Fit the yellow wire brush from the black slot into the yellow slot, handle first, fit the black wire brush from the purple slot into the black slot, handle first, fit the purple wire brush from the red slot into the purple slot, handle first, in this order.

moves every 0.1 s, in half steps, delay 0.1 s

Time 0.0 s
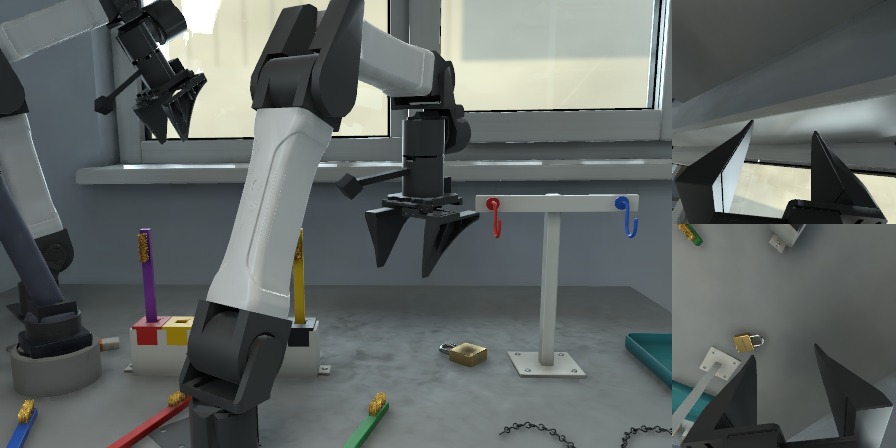C509 R522553449499600501433498575075 L424510534538587530434502576075

hold
R490490498503496501500
R476474491508488499493
R460450485517478495500
R447418475529468487487
R433390466541456480500
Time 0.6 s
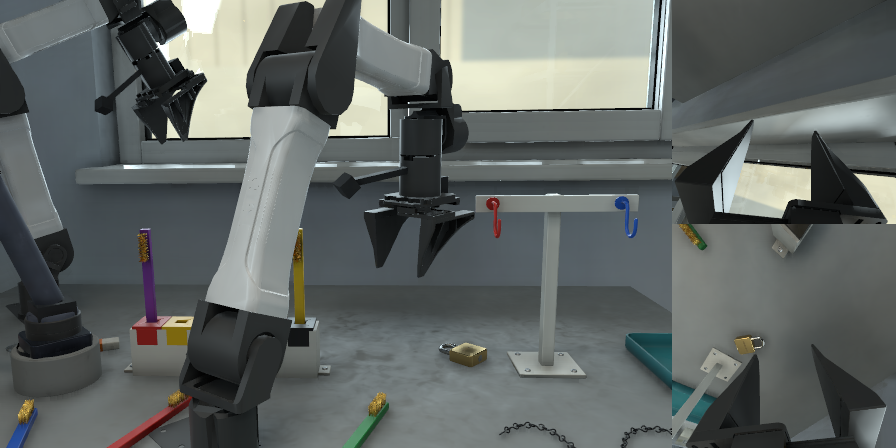C509 R520552448498600502431498572060 L424510534538587530434502576075

R421374454552448475493
R410380435553440472500
R401396419550434469493
R398420407549430467500
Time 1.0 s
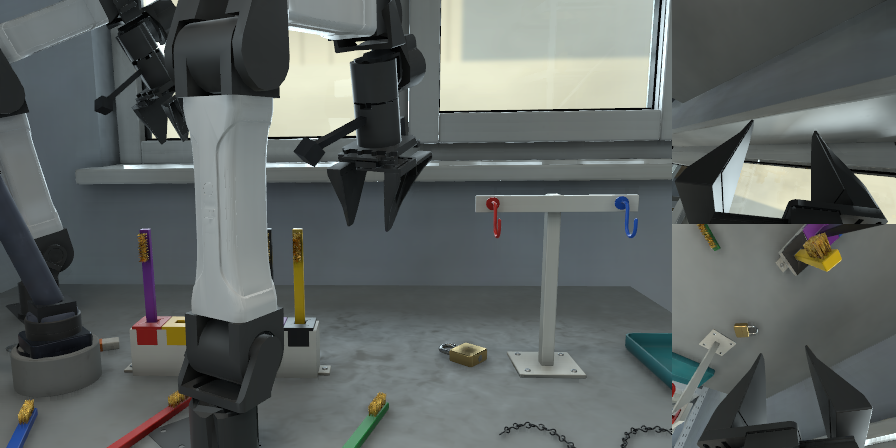C509 R509534439509597525417493555046 L424510534538587530434502576075

R397444401547428464493
R404474402543430464500
R417504412536434467492
R439544435520444476500
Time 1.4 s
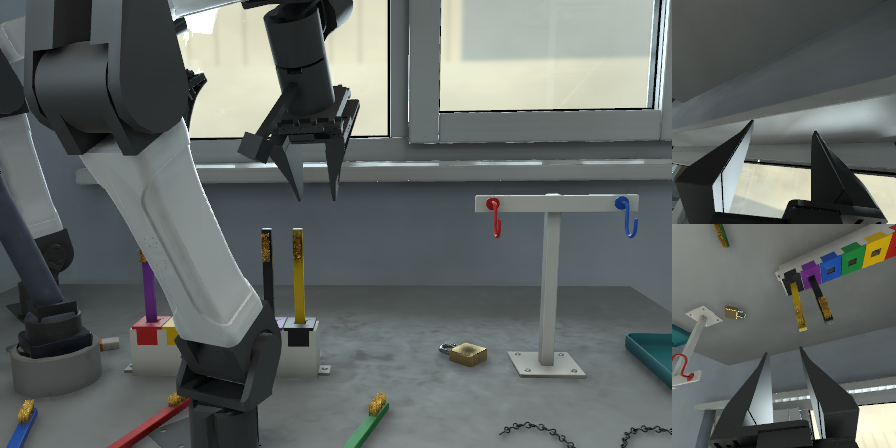C509 R493524423514586550404500526031 L424510534538587530434502576075

R463584462500458489493
R479610483481470502500
R489618494472480510500
R492602501473484512500
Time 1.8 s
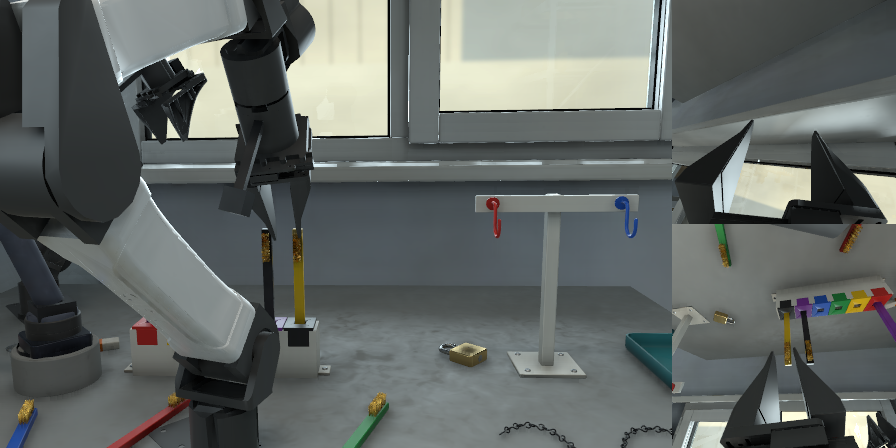C509 R486536413508586550400505509024 L424510534538587530435502576075

R493576505479488512500
R496546511
R499522513
R499510513503494503500
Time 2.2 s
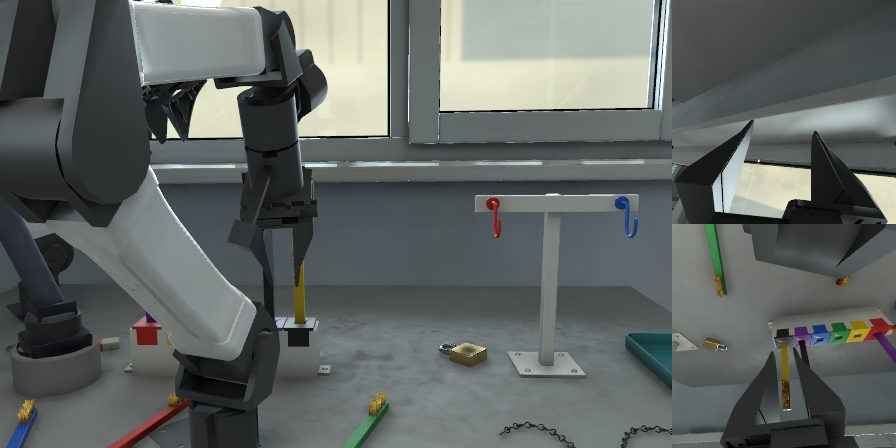C509 R485547412502592538400500505024 L424510534538587530434502576075

hold
hold
hold
R499506513503498501500
R502496525507502501500
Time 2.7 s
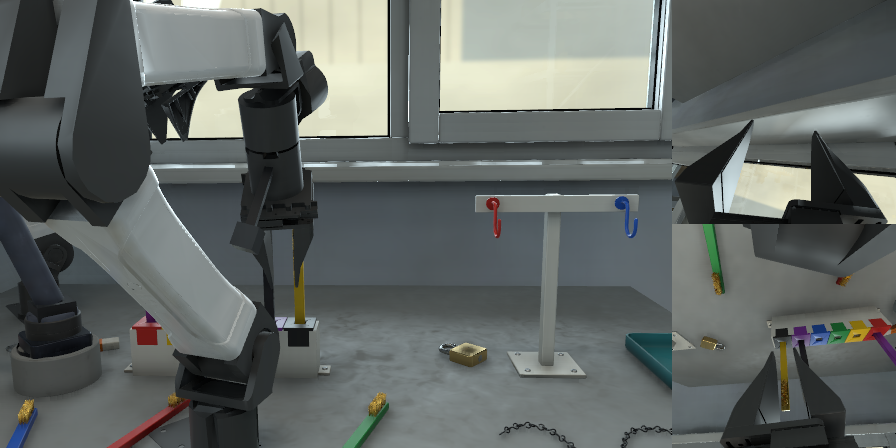C509 R485547412501592539400500504024 L424510534538587530434502576075

R507486541510506502500
R511486559513512505500
R516484576514514507500
R524486590514516502500
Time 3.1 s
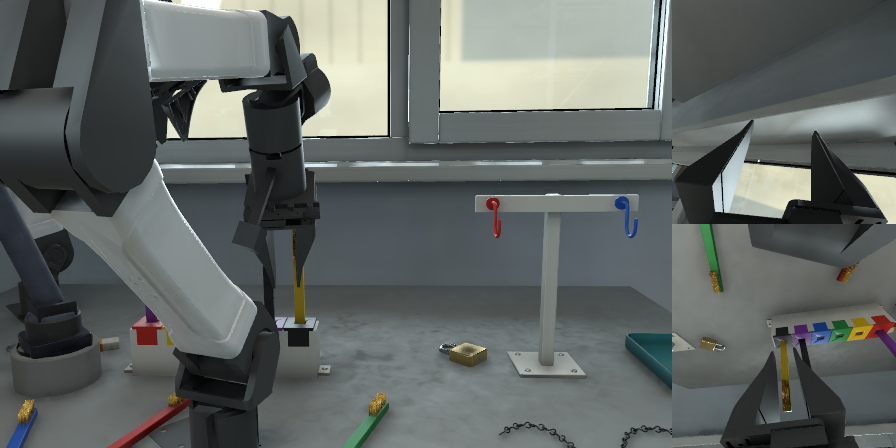C509 R486548415501592538400498506024 L424510534538587530434502576075

R529488596514516498500
R526492598
R522492593
R519490581513508494500
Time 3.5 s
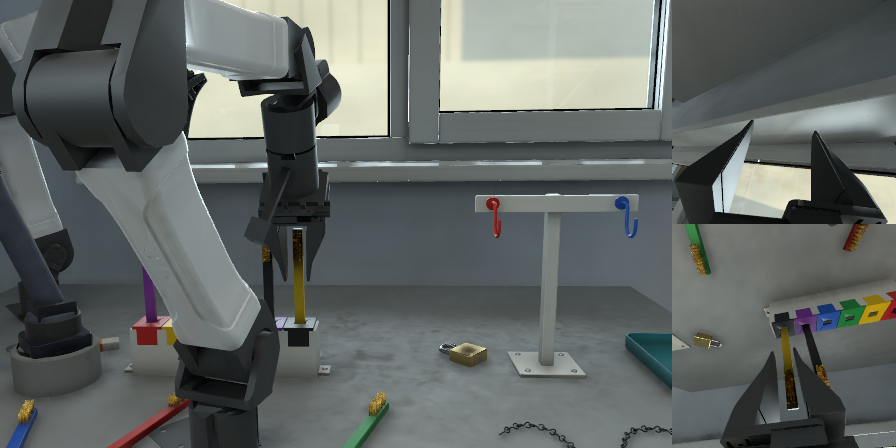C509 R488548425501592539401496511024 L424510534538587530434502576075

R517486567
R516484550
hold
hold
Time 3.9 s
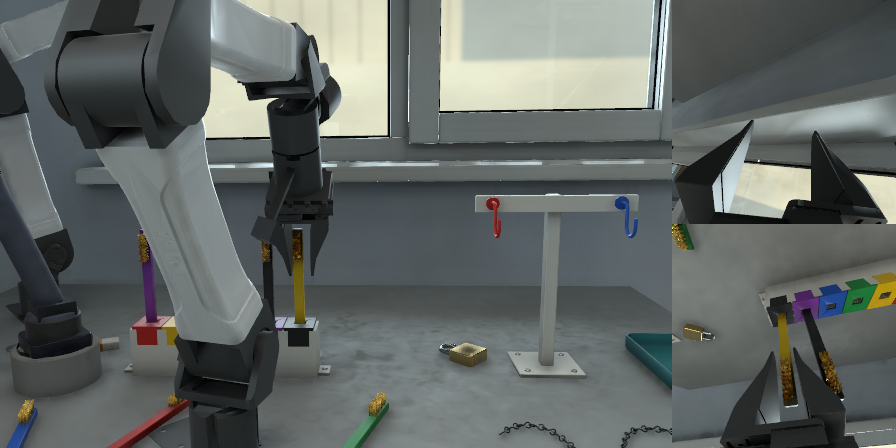C509 R489548432502591541401496512024 L424510534538587530434502576075

hold
R509488520
R509488520505504496476
hold
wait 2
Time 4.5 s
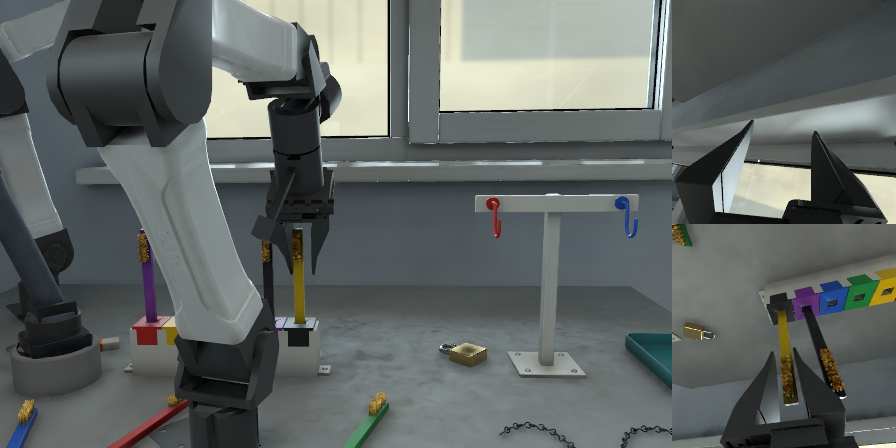C509 R489548432502591541401496513024 L424510534538587530434502576075

hold
hold
hold
hold
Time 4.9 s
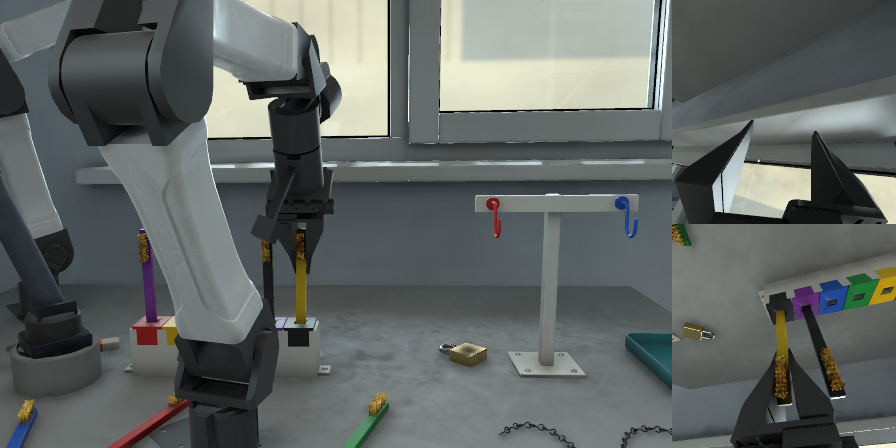C509 R489548432502591541401496513011 L424510534538587530434502576075

hold
R508488518507502495500
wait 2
R505480507501502497500
R501470497496502500500
R500450496
R498432496493500499500
R500420500491500500500
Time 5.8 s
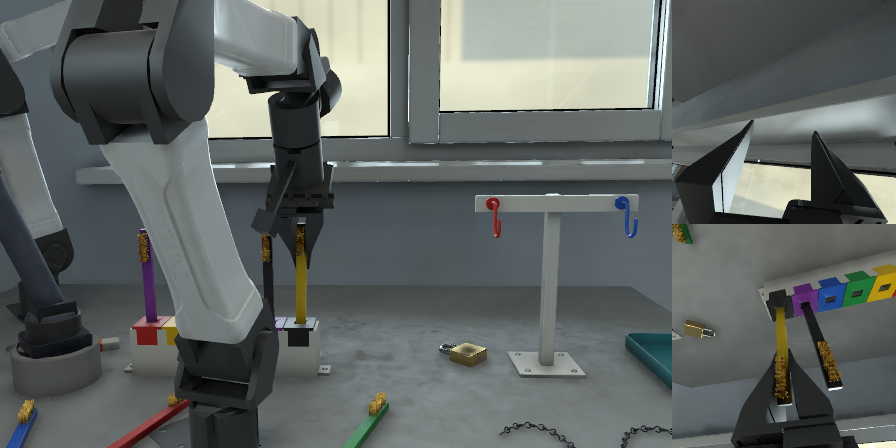C509 R489546433502591541401496513011 L424510534538587530434502576075

R502414499487500499500
R506420489484500498500
R506432469484502498500
R493458435484500498500
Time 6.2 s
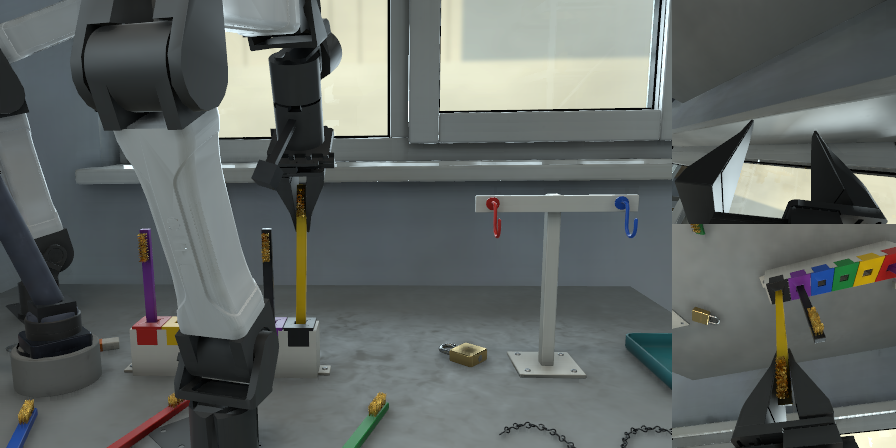C509 R490534434502592539401496513011 L424510534538587530434502576075

R474484402482500499500
R442500399482502499500
R413502416
R387506456496506500500
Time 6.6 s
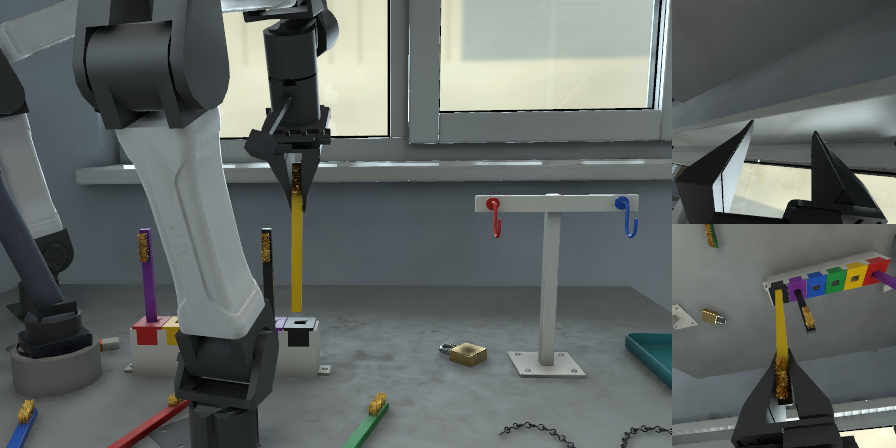C509 R488528428502593537401498513011 L424510534538587531434502576075

R384508494504514500500
R401510518513528499500
R421510528522538499500
R444512542525542498500
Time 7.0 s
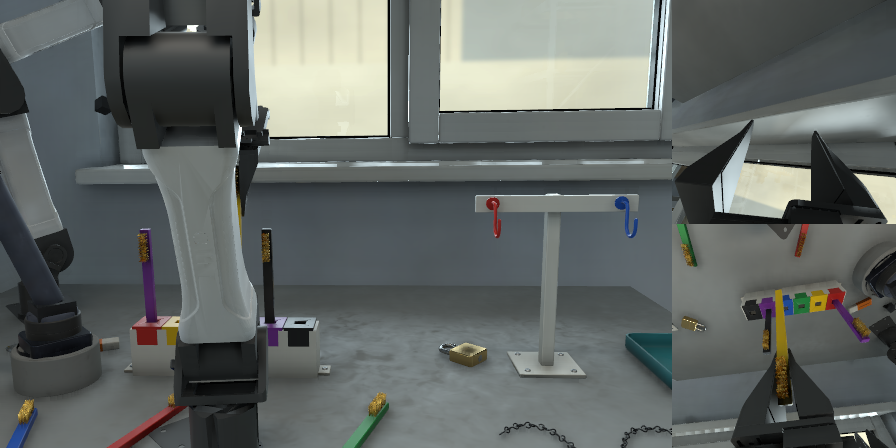C509 R468529423499593537400497506011 L424510534538587530435502576075

R460514553523540497500
R469504559519532498500
R476494563515524500500
R479492557511516500500
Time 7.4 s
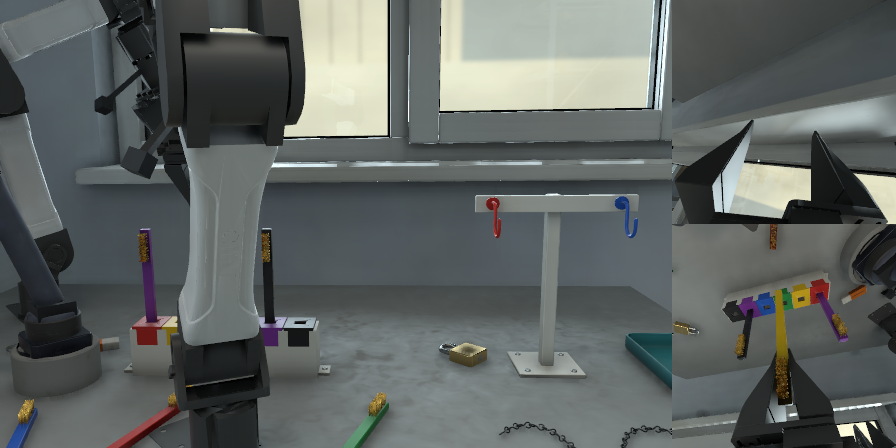C509 R461530427504590543401497517011 L424510534538587531434502576075

R484486549511510500500
hold
R492484527
R495488518509504500500
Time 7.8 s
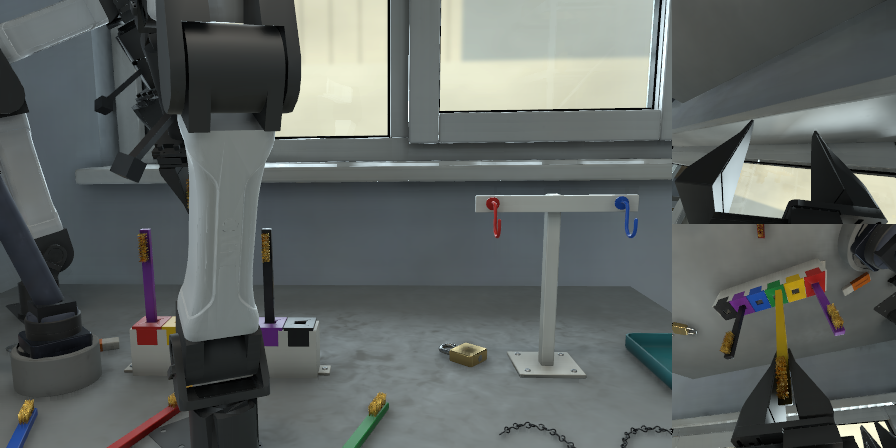C509 R459531431507590543402498521011 L424510534538587531434502576075

R495490513506502499500
hold
hold
R495490513504502500500
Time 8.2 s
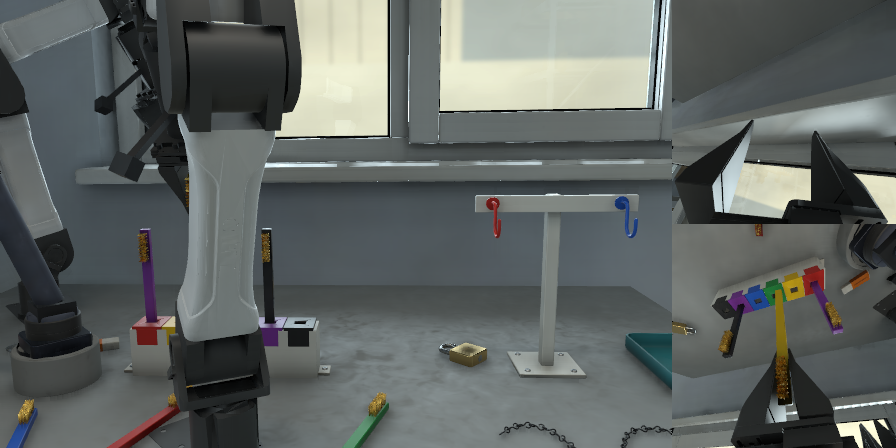C509 R459530432507590543402498521011 L424510534538587530434502576075

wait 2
R490490517504500500500
R483492521504498498500
R472492526502494499500
R463494530499490498500
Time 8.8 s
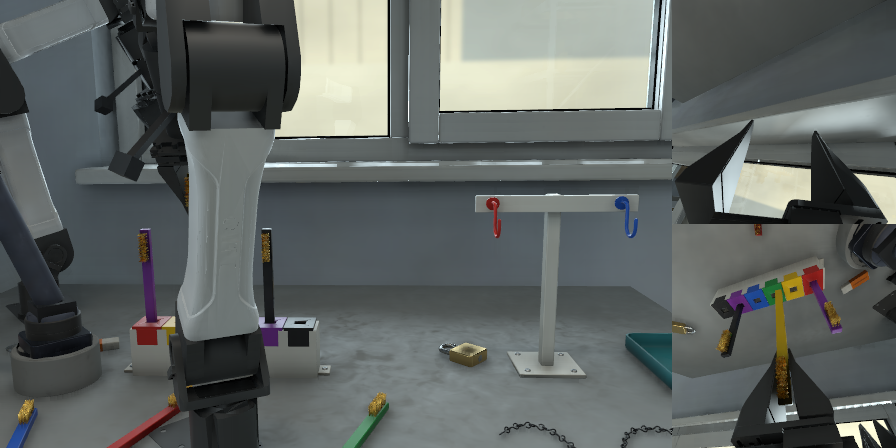C509 R458530432507590543402498521011 L424510534538587531434502576075

R459496531499490498500
R459496531499490498500
R466496526499492498500
R473494523
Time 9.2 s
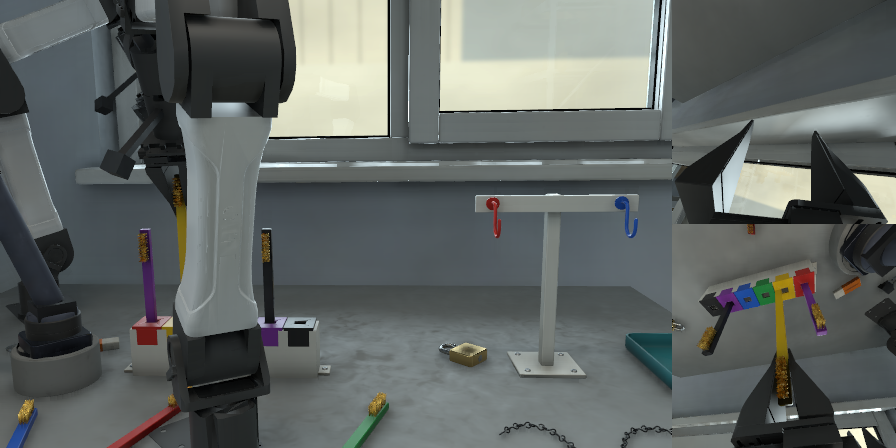C509 R453531435506591540401500514011 L424510534538587530434502576075

hold
hold
hold
hold
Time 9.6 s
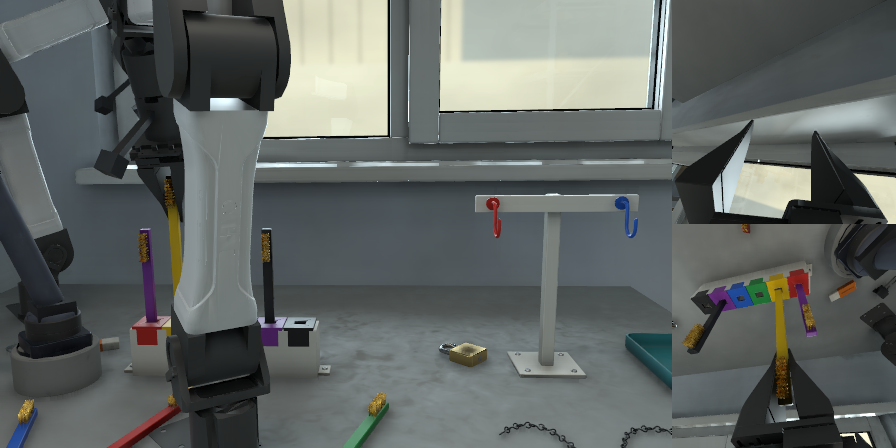C509 R451531436506592539401501512011 L424510534538587531434502576075

hold
R491496515502500499500
R491502519499502498500
R495506524497504497500
R501510526497506497500
R503510527497508497500
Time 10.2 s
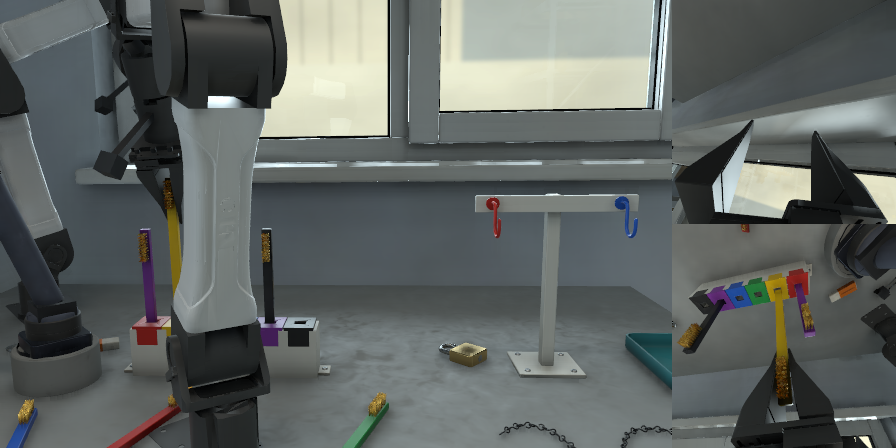C509 R450532437507592537401502513011 L424510534538587530434502576075

R499508527497506497500
R497506528
R494506527499504498500
hold
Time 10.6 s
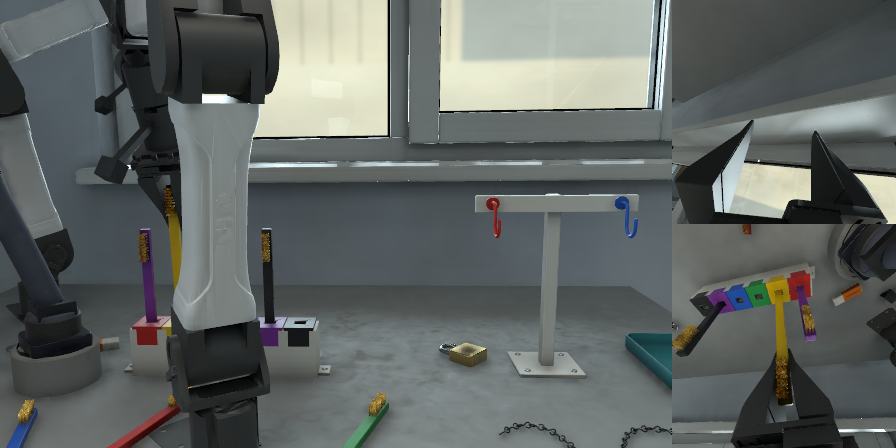C509 R451535439509594533401505514011 L424510534538587531434502576075

hold
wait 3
R501502506509500500500
R502512495513498501500
R503524488521500504500
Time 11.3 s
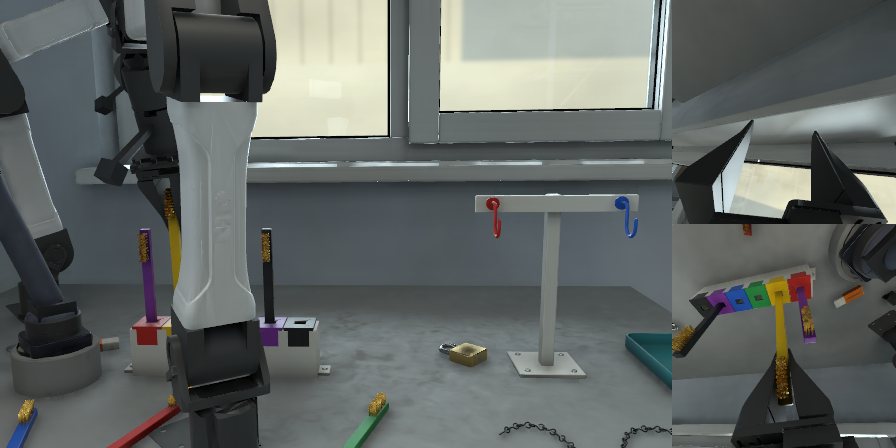C509 R450536439510594532401506514011 L424510534538587531434502576075

R505536482527500506500
R506538484527502506500
R505542487522502506500
R502548495
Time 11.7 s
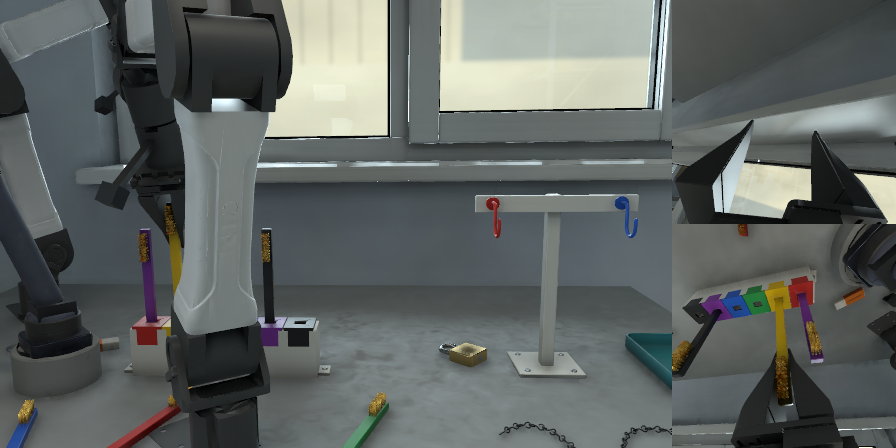C509 R451541435506591541401501513011 L424510534538587531434502576075

R500548500512502501500
R501540502
R501528502506502499500
hold
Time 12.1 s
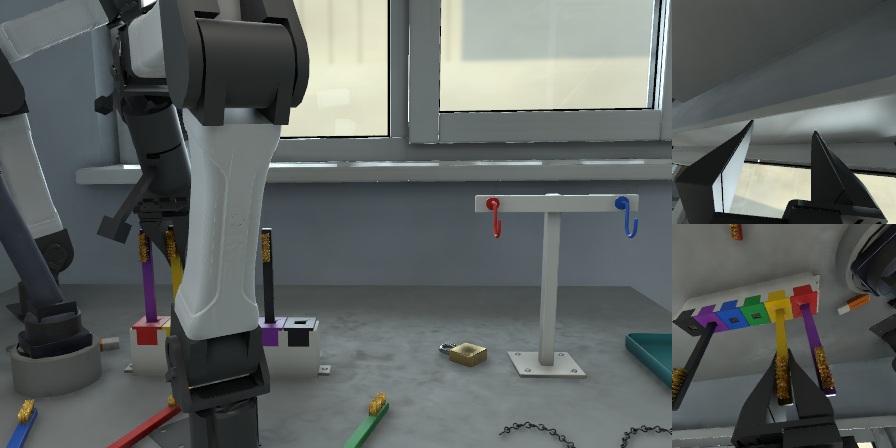C509 R451547435506590544401500513011 L424510534538587531434502576075

hold
hold
R501514502504502498512
hold
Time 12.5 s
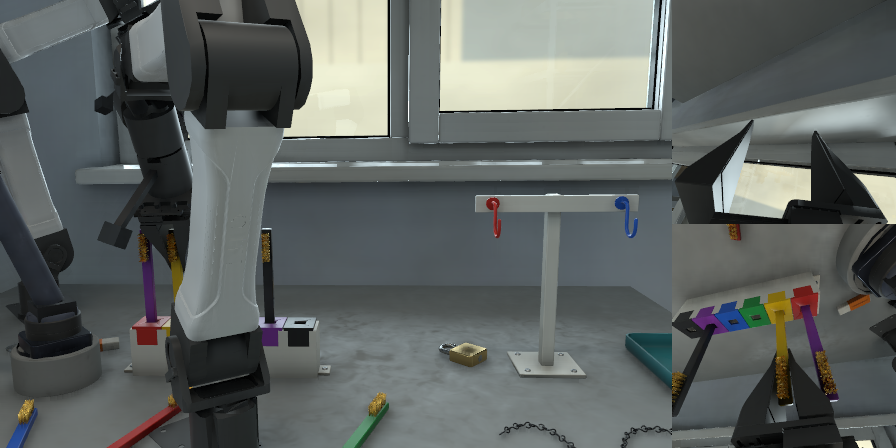C509 R451548435505589545401499513013 L424510534538587531434502576075

hold
hold
R500490500
R501470488
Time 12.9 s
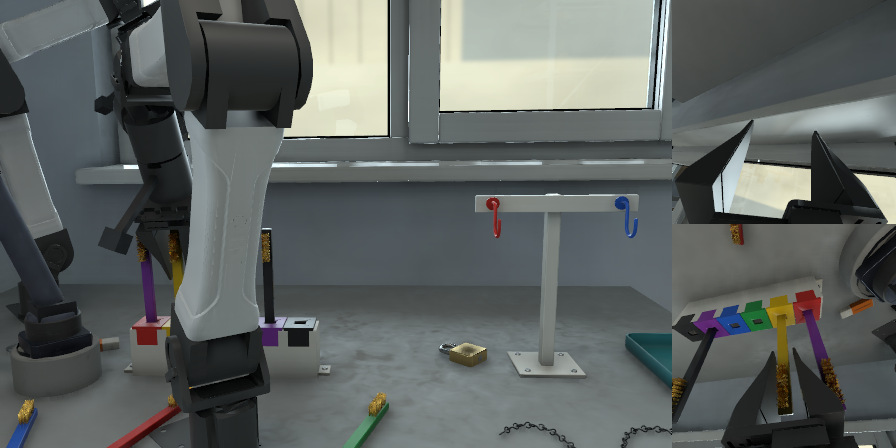C509 R451549434506590544401500513023 L424510534538587531434502576075

R501454469504502500500
R502440445503504501500
R504434426501504502503
R510438415498506501500
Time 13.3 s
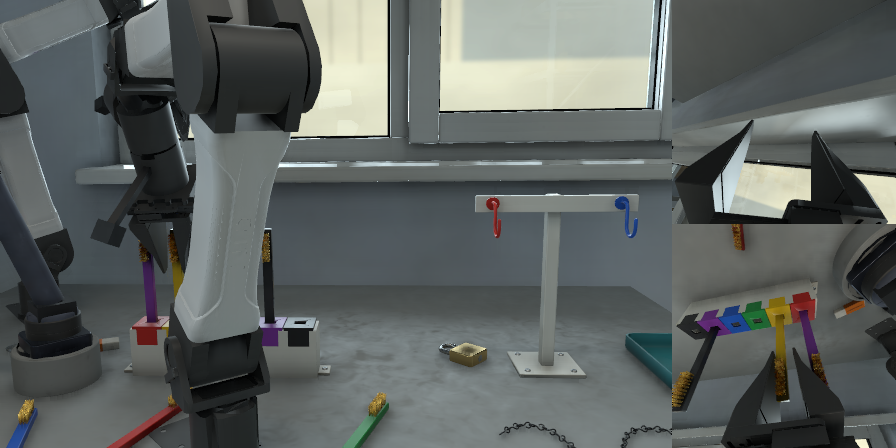C509 R450544430503589546401498511026 L424510534538587531434502576075

R533462411490506498500
R559492417483504497500
R589516439486504498500
R604530469495502502500
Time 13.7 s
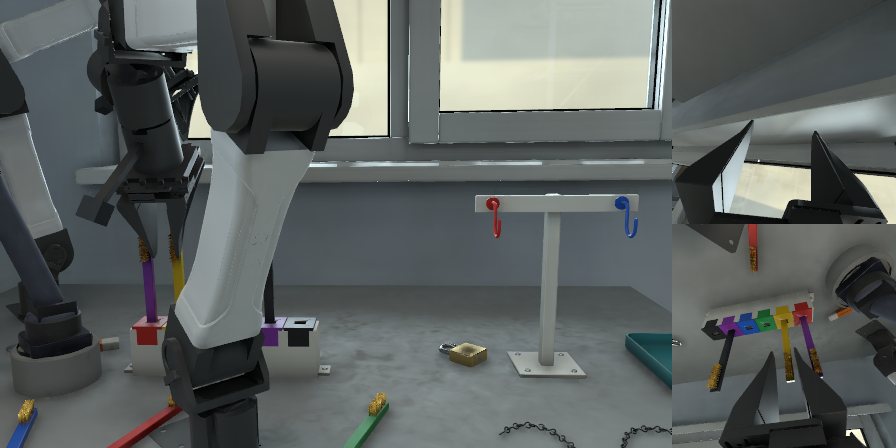C509 R455539421503589545401497514026 L424510534538587531434502576075

R614542485501496502504
R611542495504486500500
R590534506510478502500
R565524513512472501500
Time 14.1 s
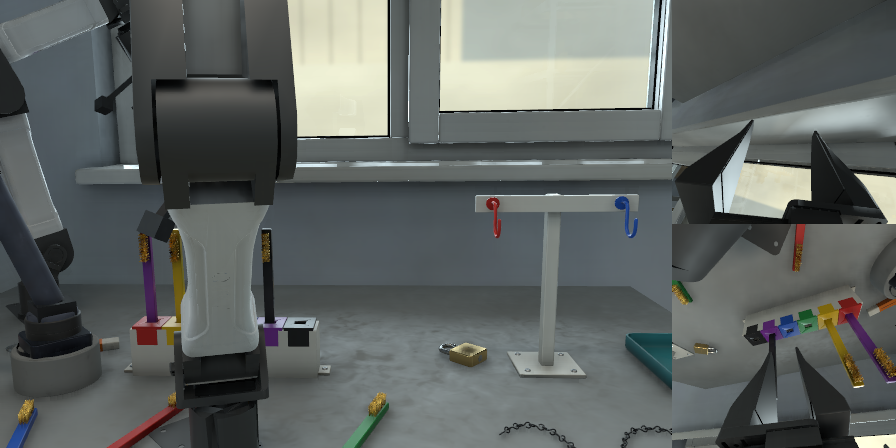C509 R472545417508591542403498524030 L424510534538587531434502576075

R536514517
hold
hold
hold
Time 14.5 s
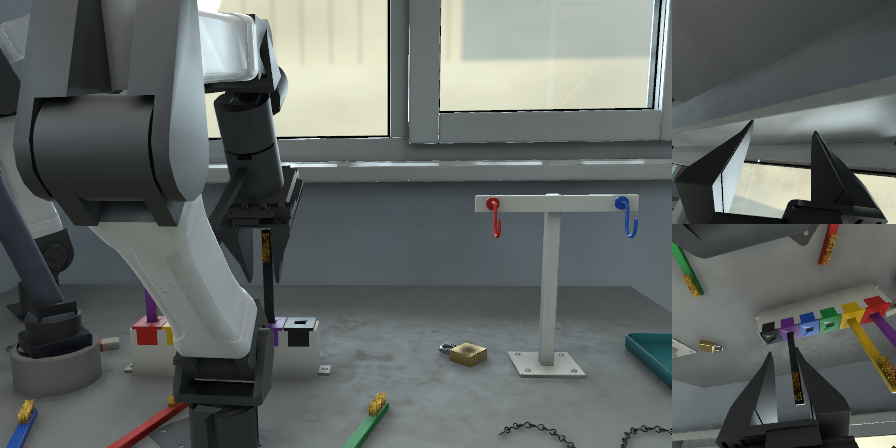C509 R479547418505590544402497518030 L424510534538587531434502576075

hold
hold
hold
R495510513503494501500
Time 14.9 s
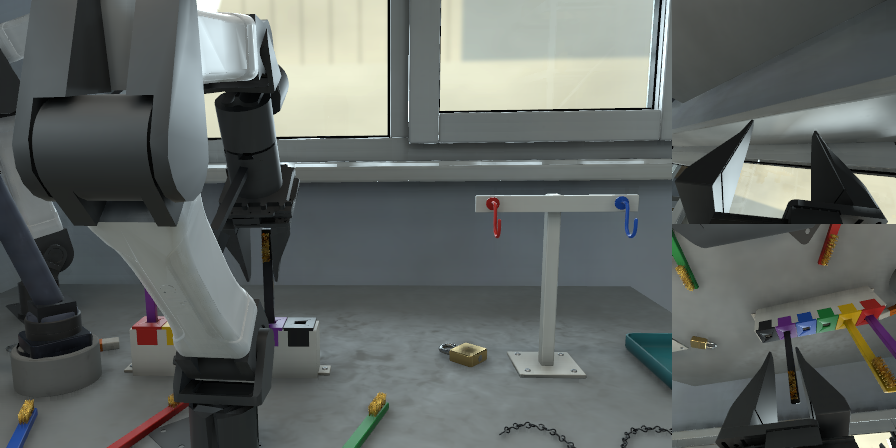C509 R479546418503589545401497513030 L424510534538587531434502576075

R492516521501490502500
R491524535
R491528548501488502500
R490530561502490504500
R492528571504494505500
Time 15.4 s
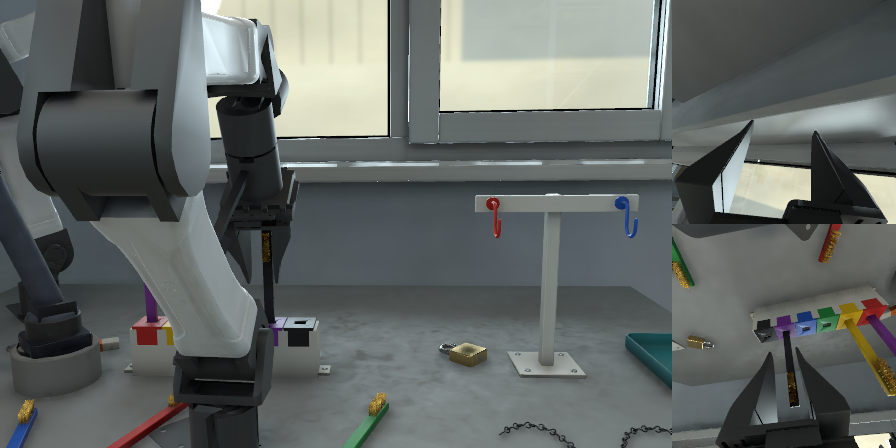C509 R478548420502590544401497512030 L424510534538587531434502576075

R494514581511496504500
R496500585515496504500
R494494575
R493490562
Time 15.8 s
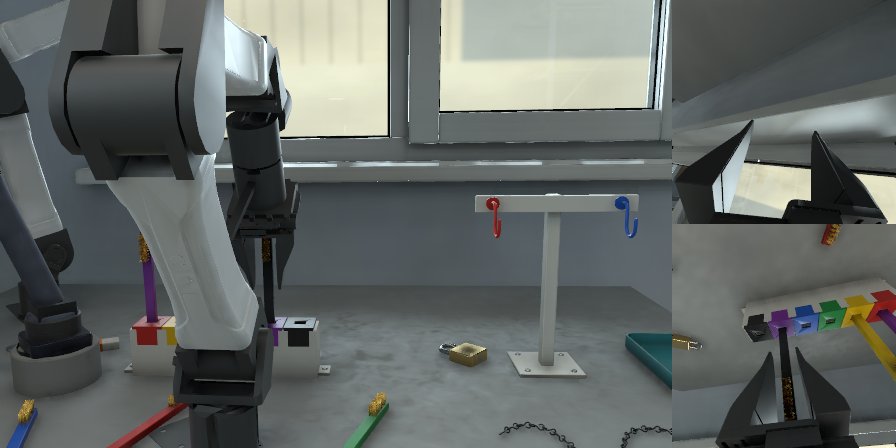C509 R478552428501590543401496510030 L424510534538587531434502576075

hold
hold
hold
hold
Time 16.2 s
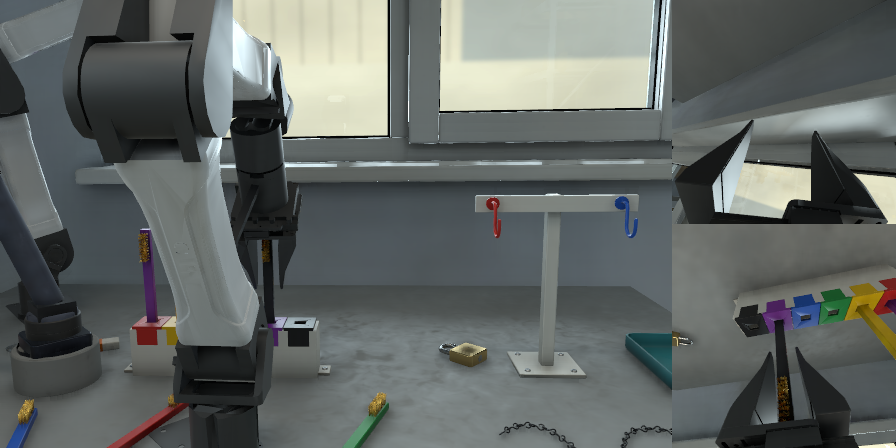C509 R478553433501589545401496510030 L424510534538587531434502576075

R492484526
R492484526510498502470
hold
R493484523
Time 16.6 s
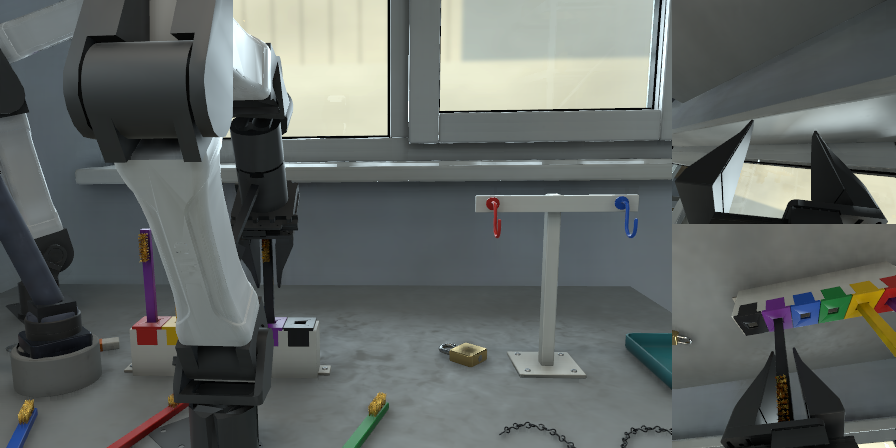C509 R478552433501589545401496509013 L424510534538587531434502576075

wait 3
R493480510502500504500
R493472499497500503500
R501452497495504502500
R507434497493508499500
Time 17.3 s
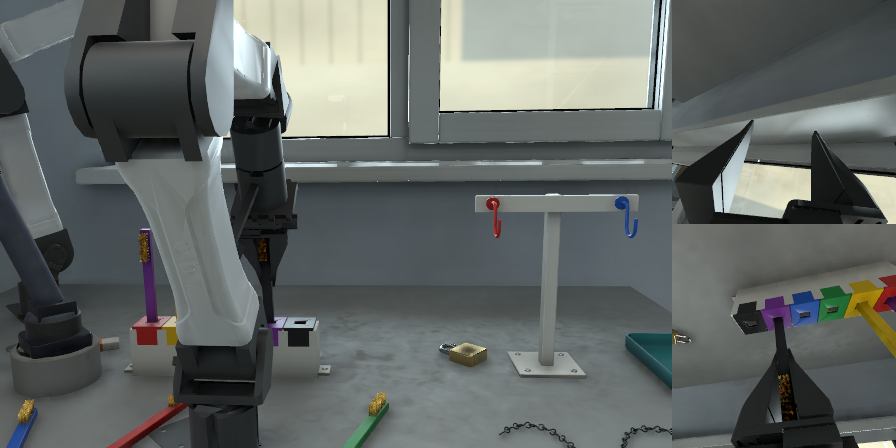C509 R478552434501589545400496509011 L424510534538587531434502576075

R510418498493510499500
R508412499491508500500
R503416497492500501500
R498426495495492504500
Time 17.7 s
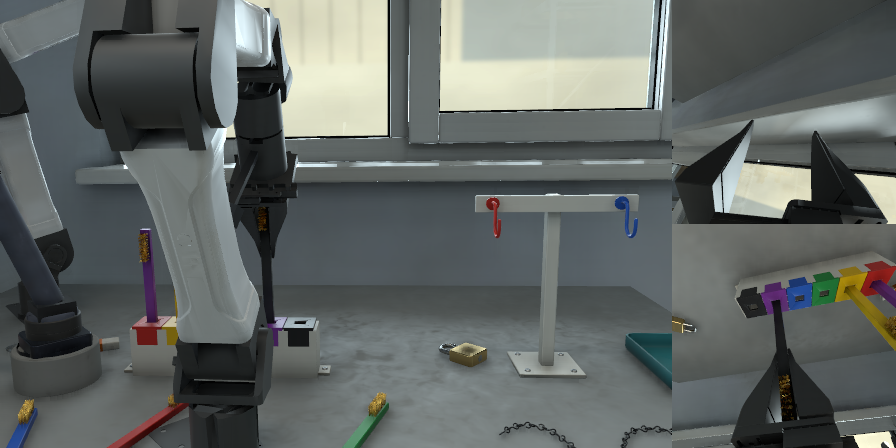C509 R479540435501590544401496511011 L424510534538587531434502576075

R496450491506482504500
R496474482514474502500
R499492474519472503500
R501494473521474502500
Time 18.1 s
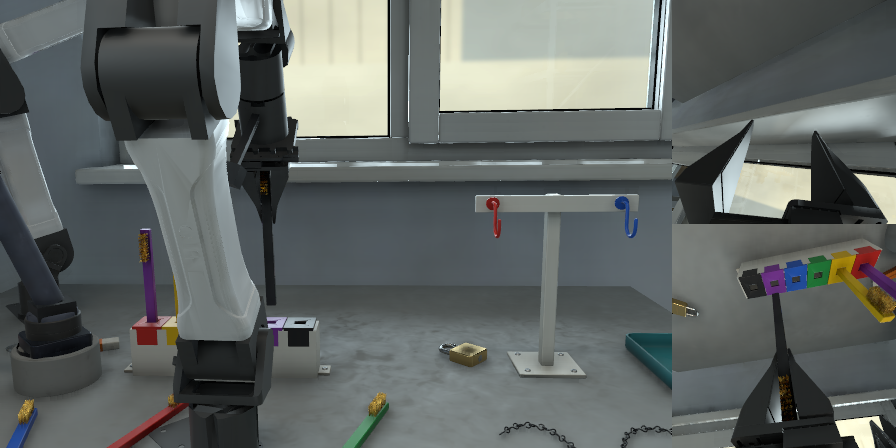C509 R480532436499589546400496507011 L424510534538587531434502576075

R503500481518480501500
R502500495
hold
R501502506507492501500
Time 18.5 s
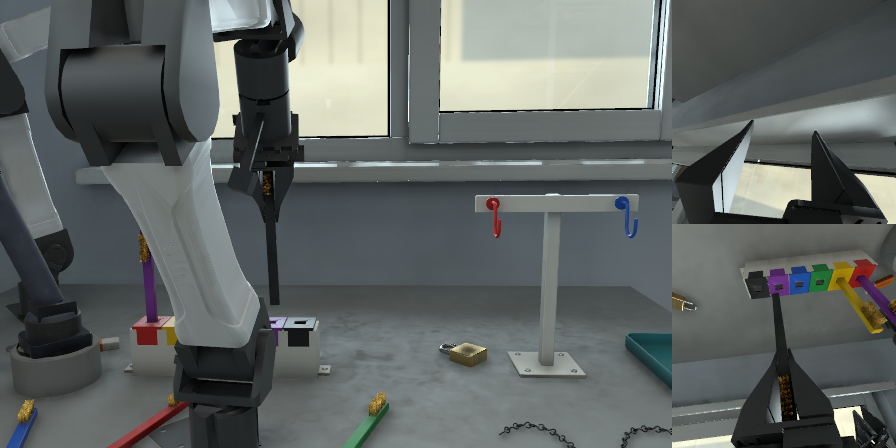C509 R480532431496585552400495499011 L424510534538587531434502576075

R500502504
R499502503504498500500
R499502503
hold
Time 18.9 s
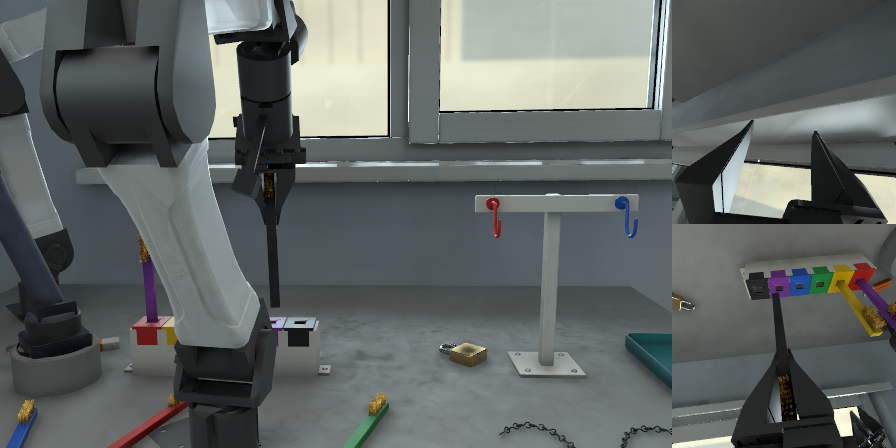C509 R481532431495585552400495498011 L424510534538587531434502576075

hold
R507496510503500501500
R514496516503504501500
R527500521498510501500
R537506523495514502500
R542508525493514503500
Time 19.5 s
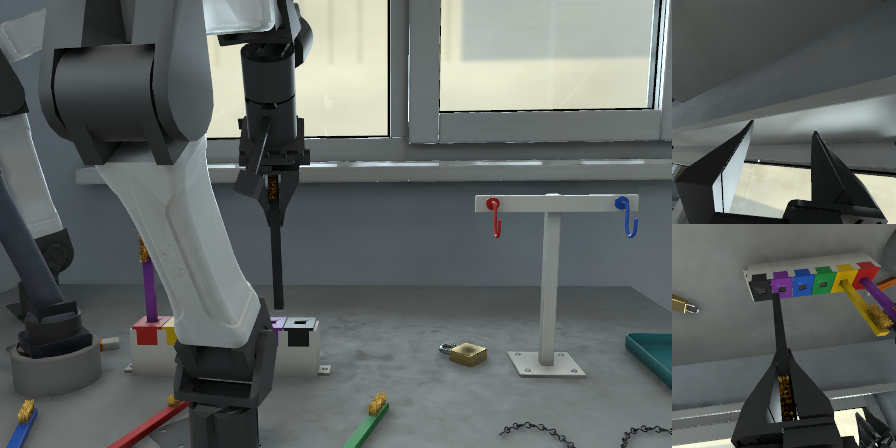C509 R483534431496587549400494502011 L424510534538587531434502576075

R543506523495514504500
R534500522499510503500
R521494519501506502500
R513490519
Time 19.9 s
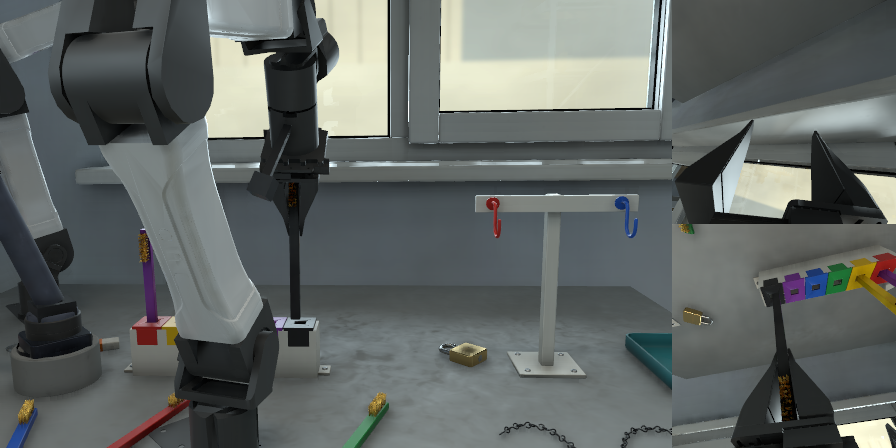C509 R488536432499590544401493511011 L424510534538587531434502576075

hold
hold
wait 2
R506494519503498503500
R507498525502498504500
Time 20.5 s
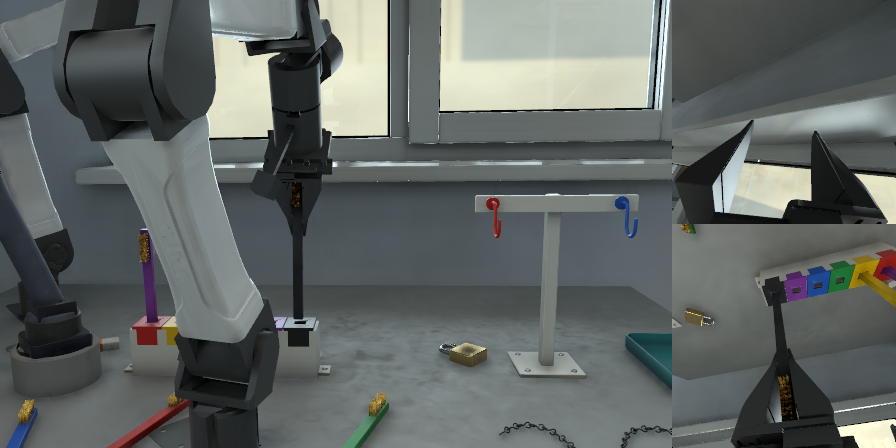C509 R489536433499590544401493511011 L424510534538587531434502576075

R507502530498498505500
R507504532498496505500
R507504532498496505500
R509502531500498504500
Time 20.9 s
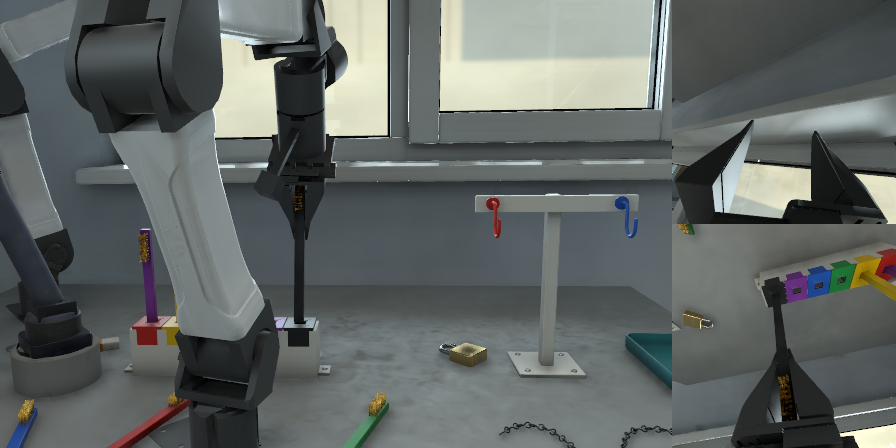C509 R489538434497591541401491512011 L424510534538587531434502576075

R508502529500498504500
R508502527500498504500
R506500524
R505494522
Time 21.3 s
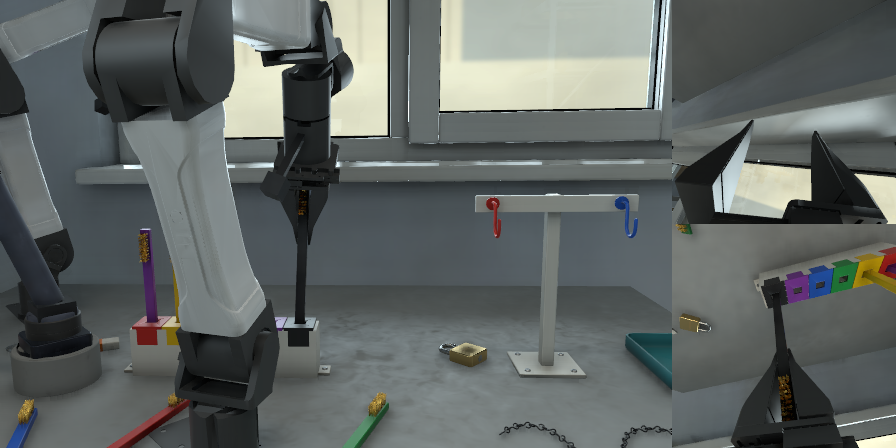C509 R490540436495593537401490512011 L424510534538587531434502576075

hold
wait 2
R496500511511496500500
R488510503514494498500
R483524497520496496500
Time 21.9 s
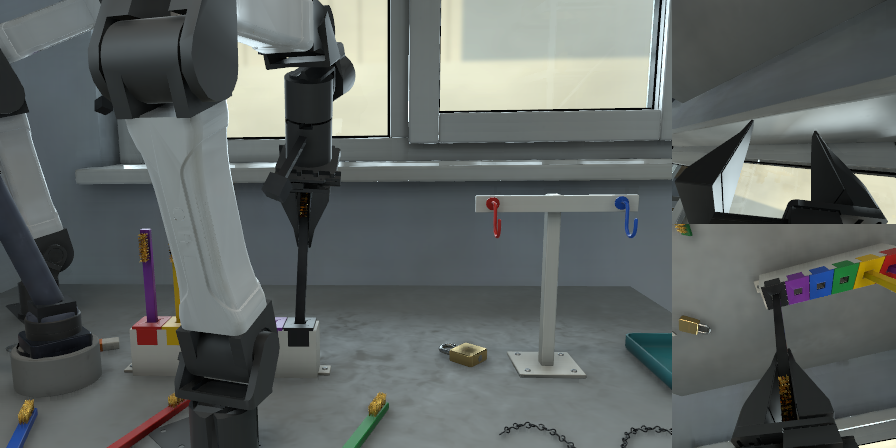C509 R490541436495593536401490512011 L424510534538587531434502576075

R481536491525498493500
R483540492525500491500
R484546494521502493500
R488548499514502498500
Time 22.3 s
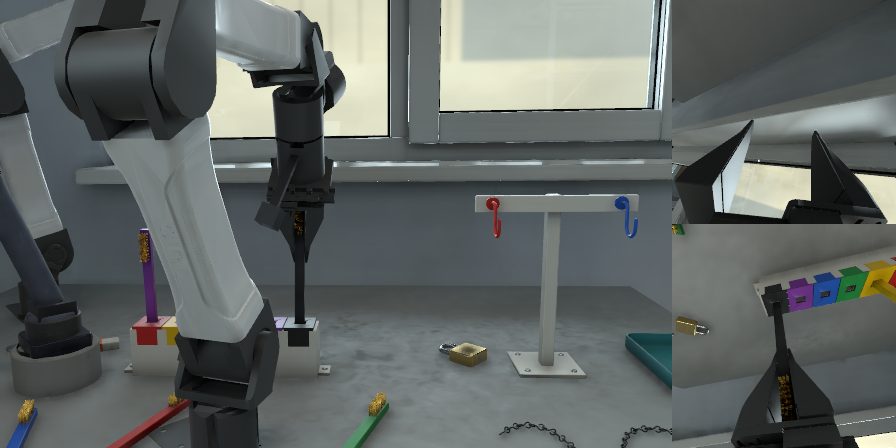C509 R488546433499589545401493510011 L424510534538587531434502576075

R491548504
R493540505
R493528505
R493516505
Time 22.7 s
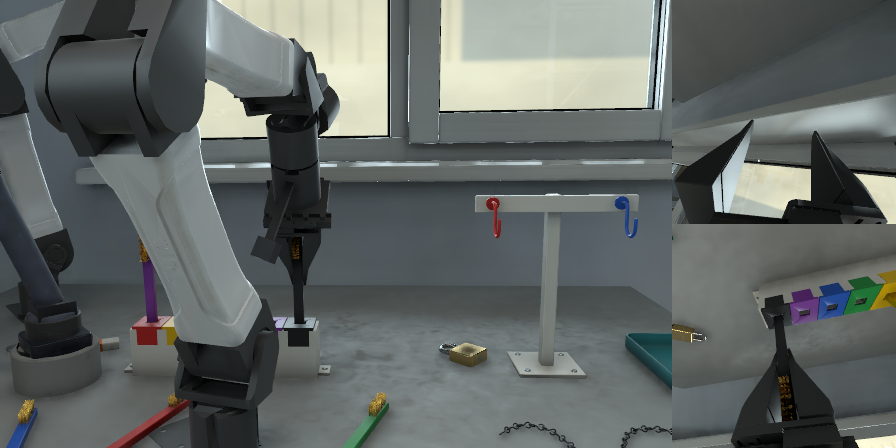C509 R488552433500589546401494511011 L424510534538587531434502576075

hold
hold
R492510506503500503519
hold
